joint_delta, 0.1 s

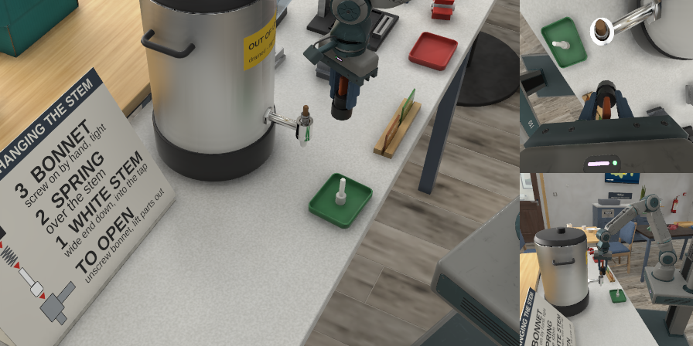R joints 15 23 38 108 -17 55 -60, 504 124 147, 0 -1 -100, 100 3 0, 31. Torso joints 417. Camera -207 962 1105, 51 -45 -73, -66 -76 1

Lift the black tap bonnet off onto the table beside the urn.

R472523465522489450593469
